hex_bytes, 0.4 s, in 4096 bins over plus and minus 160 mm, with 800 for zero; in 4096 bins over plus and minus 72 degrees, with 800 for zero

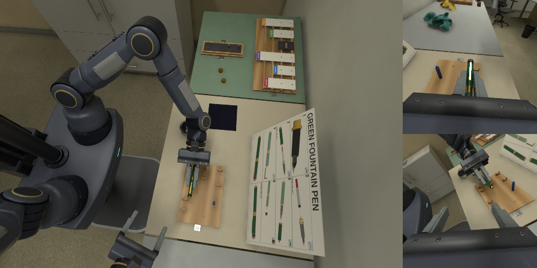R -183 708 31, 24 51 83, 85 29 -43, 88. L -67 803 167, -12 44 -89, -99 0 14, 13. Base. Camera 895, -4 91 41, 100 4 0

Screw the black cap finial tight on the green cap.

66B8146D57E58226393346257BA9F87F572E804EC1800800800
